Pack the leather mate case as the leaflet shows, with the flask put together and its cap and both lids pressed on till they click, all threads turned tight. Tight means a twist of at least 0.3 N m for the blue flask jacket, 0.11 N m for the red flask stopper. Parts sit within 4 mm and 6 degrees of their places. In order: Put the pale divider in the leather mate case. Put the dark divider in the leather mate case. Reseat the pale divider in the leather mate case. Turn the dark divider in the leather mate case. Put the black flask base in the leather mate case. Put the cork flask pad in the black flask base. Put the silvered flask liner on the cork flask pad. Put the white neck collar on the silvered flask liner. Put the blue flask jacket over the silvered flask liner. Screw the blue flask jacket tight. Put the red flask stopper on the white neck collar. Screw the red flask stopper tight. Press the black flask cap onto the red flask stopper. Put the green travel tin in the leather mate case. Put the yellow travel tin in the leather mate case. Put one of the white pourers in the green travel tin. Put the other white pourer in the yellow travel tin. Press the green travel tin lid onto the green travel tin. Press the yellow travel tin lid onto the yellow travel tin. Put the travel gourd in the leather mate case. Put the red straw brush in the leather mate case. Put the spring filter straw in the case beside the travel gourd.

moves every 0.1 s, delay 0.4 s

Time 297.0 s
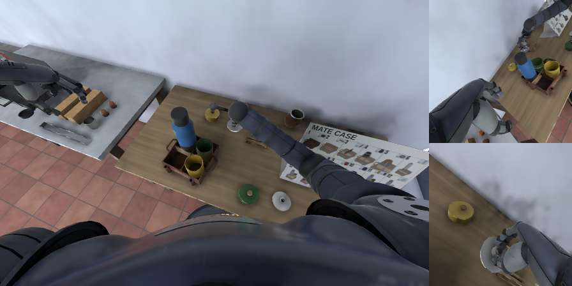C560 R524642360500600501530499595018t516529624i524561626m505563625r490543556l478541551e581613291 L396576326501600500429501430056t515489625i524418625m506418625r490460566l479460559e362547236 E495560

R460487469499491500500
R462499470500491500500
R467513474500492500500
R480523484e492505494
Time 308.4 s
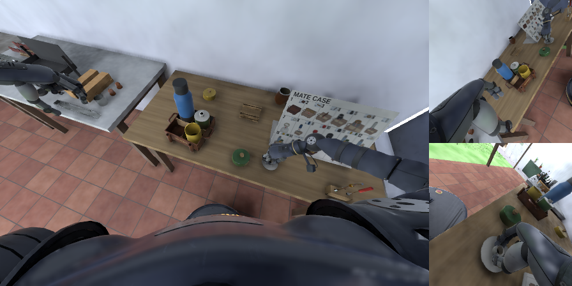C560 R573670321500600500401500514018t515529624i524561625m507564626r490540563l479539557e631579264 L396576326501600500429501430056t515489625i524418625m506418625r490460566l479460559e362547236 E495560

R500499500
R499486500r499501498l500501498
R497472501
R489460504
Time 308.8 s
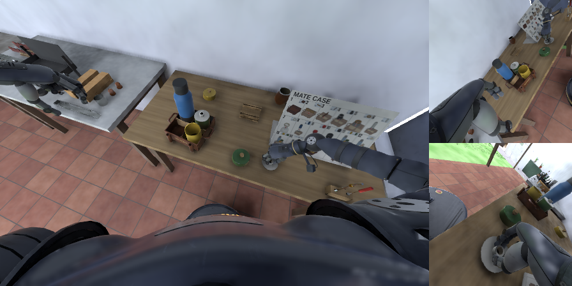C560 R573670321500600500401500514018t515529624i524560626m506563625r491540559l479539554e631579264 L396576326501600500429501430056t515489625i524418625m506418625r490460566l479460559e362547236 E495560

R480454507500499500500r500501499l500501499
R470458511
R460467514500498500500e492507520
R453477517e485517528
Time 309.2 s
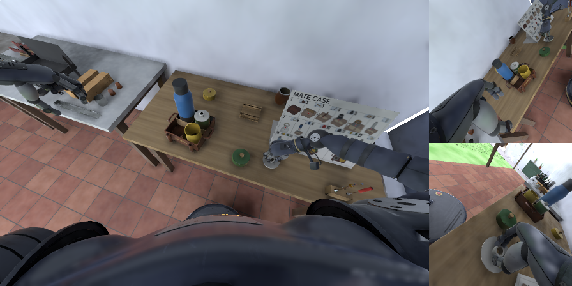C560 R572661321500600500401500514018t515529624i523561626m506563625r490541557l479540552e633576263 L396576326501600500429501430056t515489625i524418625m506418625r490460566l479460559e362547236 E495560

R449485519500498501500e479523532
R447491519
R447495519500498500500
R447497519
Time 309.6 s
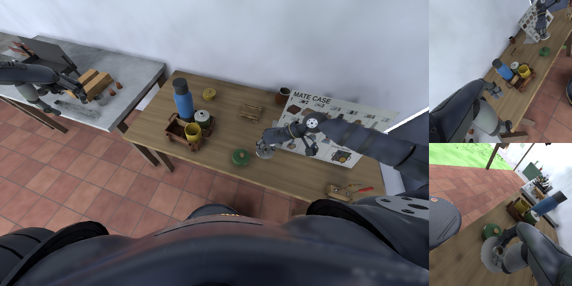C560 R557643327501600501401501512018t515529624i523561626m506563625r490542556l478541551e632574268 L396576326501600500429501430056t515489625i524418625m506418625r490460566l479460559e362546236 E495560

R447497519500498500500t500513496r500501500l500501500
R447498518
R447497519501498500500
R447497519
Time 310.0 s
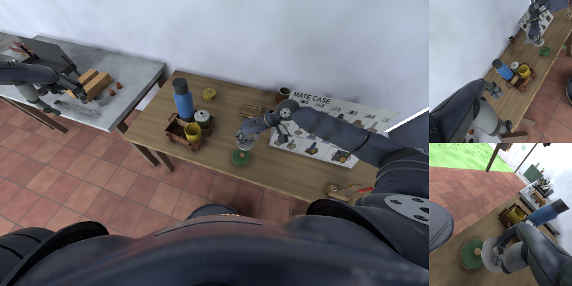C560 R534640335500600500400500509017t516529624i523560625m506563625r490542556l478541551e621585283 L396576326501600500429501430056t515489625i524418625m506418625r490460566l479460559e362547236 E495560

R447497519500498501500
R447497518
R447497519501499500500e451495525
R448499519501498500500
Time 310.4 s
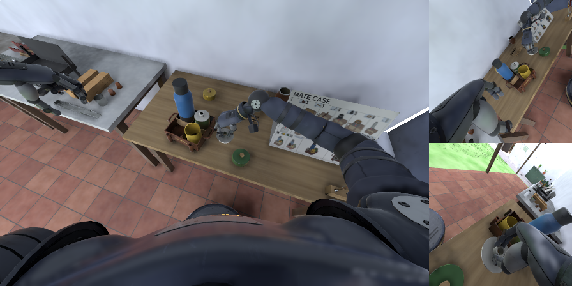C560 R511638343501600500400501506017t515529624i523560625m506563625r490543556l478542551e602592298 L396576326501600500429501430056t515489625i524418625m506418625r490460566l479460559e362547236 E495560

R451501517
R464509512501499500500t499513497m500492497
R480514507
R493511503
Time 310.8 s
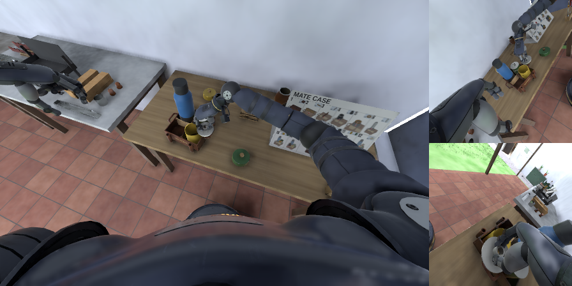C560 R487637352501600500400501504017t515529624i523560625m506563625r490543556l478542551e580593310 L396576326501600500429501430056t515489625i524418625m506418625r490460566l479460559e362547236 E495560

hold
hold
R500501500
hold
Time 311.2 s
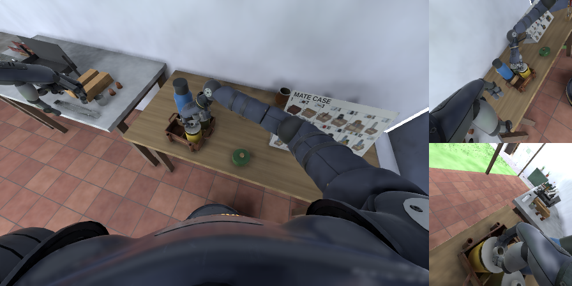C560 R474640356501600500400501502017t514529624i523559625m506563625r490543556l478542551e563592314 L396576326501600500429501430056t515489625i524418625m506418625r490460566l479460559e363547236 E495560

R499502499501500495500
R499504498501500491500
R499504498
R500505499500500498500
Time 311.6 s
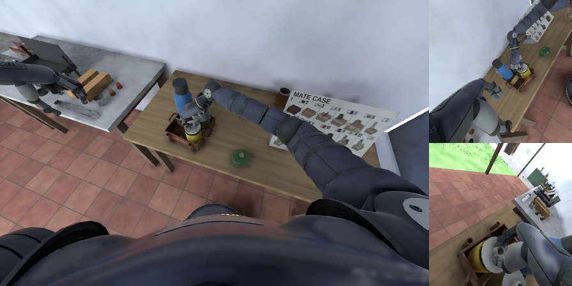C560 R474641356501600500400501503017t514529624i523559625m506563625r490543556l478542551e562593314 L396576326501600500429501430056t515489625i524418625m506418625r490460566l479460559e362547236 E495560

R499504500
R497502500
R498502500500500503500
R500502500500500506500
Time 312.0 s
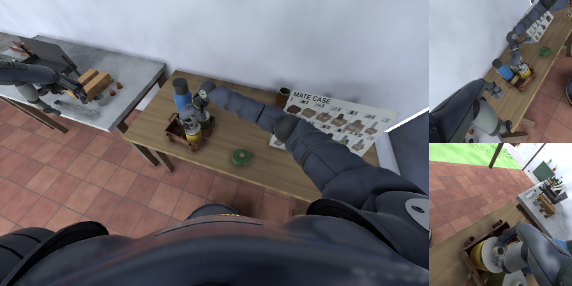C560 R474642356509600501400509503017t514529624i523559625m506563625r490543556l478542551e560591315 L396576326501600500429501430056t515489625i524418625m506418625r490460566l479460559e363547236 E495560

R502503500500500507500
R503504500500500506500
R502506500500500504500
R501506499t502514496i500496499
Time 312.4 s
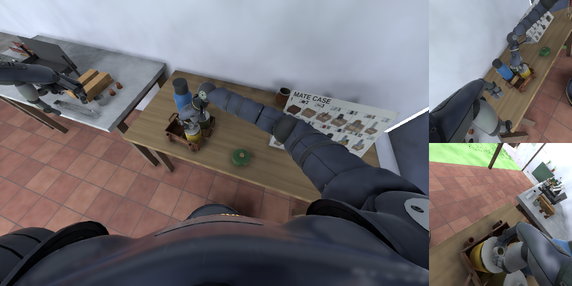C560 R473643356505600501400505503017t514529624i523559625m506563625r490543556l478542551e560593314 L396576326501600500429501430056t515489625i524418625m506418625r490460566l479460559e363547236 E495560

R500504500
hold
hold
hold
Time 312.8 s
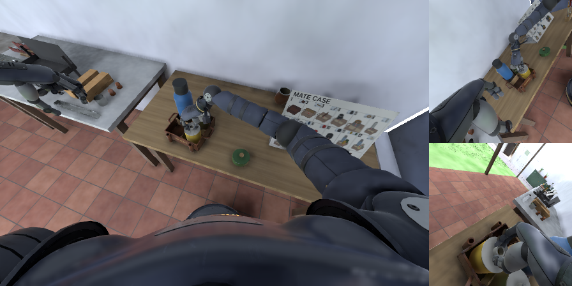C560 R473645356499600501400499503017t514529624i523559625m506563625r490543556l478542551e562595312 L396576326501600500429501430056t515489625i524418625m506418625r490460566l479460559e362547236 E495560

Rt500507498i499498499m500496498
Rt500499500i500499500m500499500
Rt500498500i500501500m500501500
Rt500498500i500503500m500503500
Rt500497500i500505500m500504500
Rt500493500i500511500m500508500r500499502l500499501
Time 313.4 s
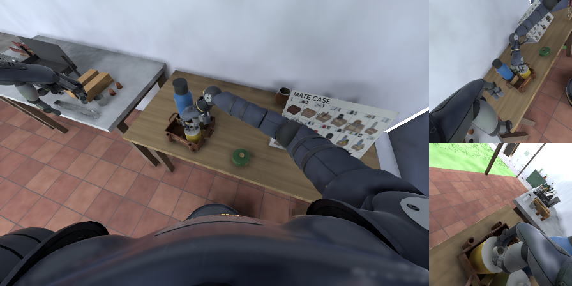C560 R473645356499600501400499503018t515529624i524560625m506564625r490543556l478542551e562595312 L396576326501600500429501430056t515489625i524418625m506418625r490460566l479460559e362547236 E495560

Rt500493500i500512500m500508500r500498504l501498505
Rr500499503l500499503
Rm500502500r500499506l501498503
Rl501498503
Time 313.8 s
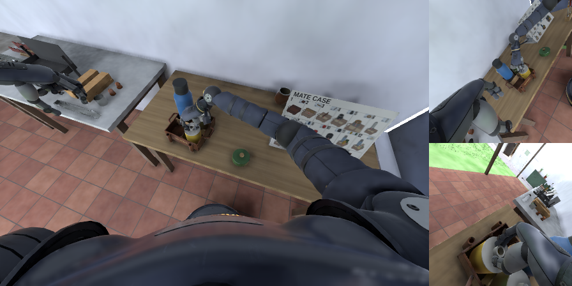C560 R473645356499600501400499503024t515526624i524563625m506567625r490543556l478542551e562595312 L396576326501600500429501430056t515489625i524418625m506418625r490460566l479460559e362547236 E495560

Rr500499505
Rr500500502
Rr500500502l500500501
hold
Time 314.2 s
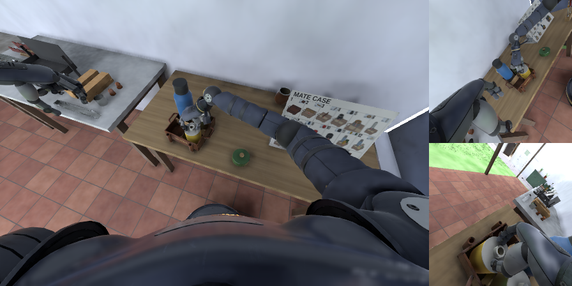C560 R473645356499600501400499503040t515519624i524574625m507574625r490541561l478540555e562595312 L396576326501600500429501430056t515489625i524418625m506418625r490460566l479460559e362547236 E495560

Rl500501501
R500494500t501503500i500498500m500498500l500501501
R500481500t501507499i499496499m500496499r500500498l500501500
R511477495501502500500t500502500i500499500m500499500r499500500l500500501
R530484487500506500500i500499500
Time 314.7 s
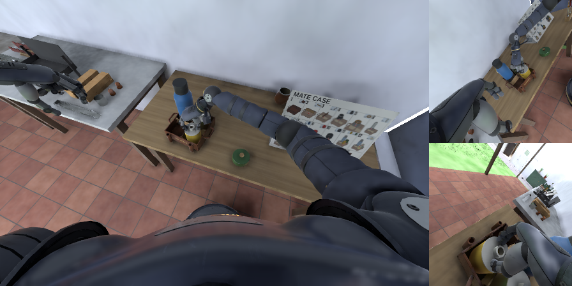C560 R473645356499600501400499503041t515519624i524575625m507574625r490540566l479538558e562595312 L396576326501600500429501430056t515489625i524418625m506418625r490460566l479460559e362547236 E495560

R544493480499509500500m500501500r500500501
R550501478499510500500e555502482
R550506478499510500500
R549507478499510500500
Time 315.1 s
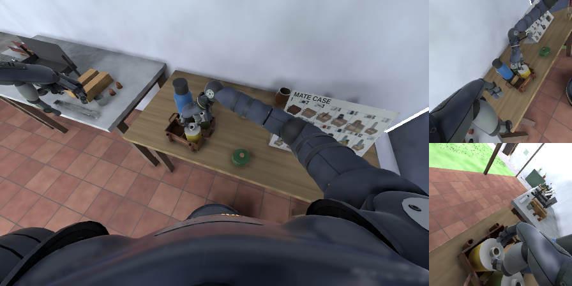C560 R479637353499600502400499507035t515523624i524572625m507572625r490540566l478539560e571594312 L396576326501600500429501430056t515489625i524418625m506418625r490460566l479460559e363547236 E495560

R548506478499511500500
R549507478499511500500
R549507478500510500500
R549508478499510499500
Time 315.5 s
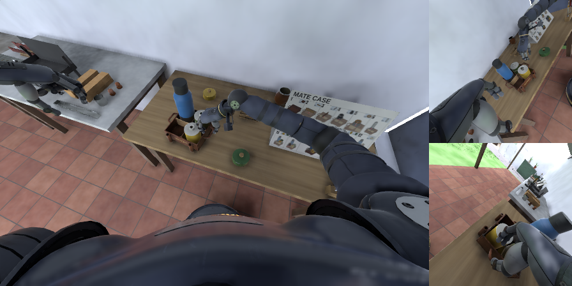C560 R500638344499600501403499522036t515522624i524572625m507573625r490540566l478539560e594595302 L396576326501600500429501430056t515489625i524418625m506418625r490460566l479460559e362547236 E495560

R546514480499510499500
R541525482499509500500
R530531486499506500500
R516530493500503500500
